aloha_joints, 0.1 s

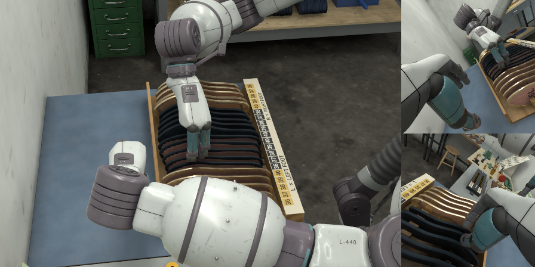R joints 73 24 -55 107 74 -78 -27, 597 100 106, 0 1 -100, -4 100 1, 14, tips 22 39 154, 30 74 155, 5 74 155. L joints 75 49 -42 81 117 -81 -70, 738 269 172, 0 -34 -94, 0 94 -34, 78, tips 21 -9 153, 30 -107 155, 5 -107 155. Torso joints 478. Base. Camera 712 1062 993, -10 -75 -66, -99 12 1
[1.308, 0.862, -0.738, 1.408, 2.035, -1.421, -1.220, 0.66, 0.021, -0.009, 0.153, 0.030, -0.107, 0.155, 0.005, -0.107, 0.155, 1.270, 0.421, -0.966, 1.859, 1.293, -1.367, -0.463, 0.12, 0.022, 0.039, 0.154, 0.030, 0.074, 0.155, 0.005, 0.074, 0.155, 0.478, 0.000, 0.000, 0.000]

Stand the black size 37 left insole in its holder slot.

[1.306, 0.869, -0.739, 1.424, 2.030, -1.417, -1.211, 0.66, 0.021, -0.009, 0.153, 0.030, -0.107, 0.155, 0.005, -0.108, 0.155, 1.302, 0.419, -0.949, 1.878, 1.310, -1.395, -0.436, 0.28, 0.022, 0.029, 0.154, 0.030, 0.085, 0.155, 0.005, 0.085, 0.155, 0.478, 0.000, 0.000, 0.000]
